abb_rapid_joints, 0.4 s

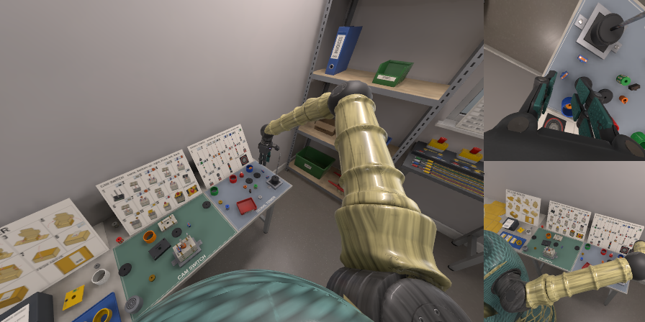R joints 110 37 24 75 -52 -48 -21, 845 -471 106, -1 0 -100, -55 83 0, 38. Torso joints 742. Base. Camera 129 -32 838, 70 -27 -66, -36 -93 0
MoveAbsJ [110.3,37.2,24.4,75.3,-51.5,-48.0,-20.6], vmax, fine, tool0;
g_MoveTo 38.0;
Set_torso [741.7];
Set_base [0.0,0.0,0.0];

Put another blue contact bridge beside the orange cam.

MoveAbsJ [107.1,39.7,30.8,75.2,-57.9,-50.3,-57.8], vmax, fine, tool0;
Set_base [0.1,0.0,0.0];
